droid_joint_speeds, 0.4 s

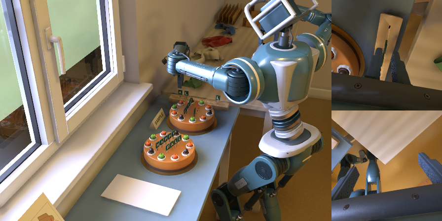R joints 119 75 -93 121 -70 107 -131, 339 -319 304, 0 0 -100, 0 -100 0, 110. L joints 88 13 -99 60 -86 80 -101, 572 71 102, 0 -1 -100, 53 -85 1, 18. Torso joints 375. Base. Camera -860 1300 1070, 67 -53 -51, -62 -78 -1

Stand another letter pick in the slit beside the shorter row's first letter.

[0.00, 0.00, 0.00, 0.00, 0.00, 0.00, 0.00, 0.00, -0.02, -0.02, -0.01, -0.03, -0.01, -0.02, -0.01, 0.84, 0.000, 0.000, 0.000, 0.000]
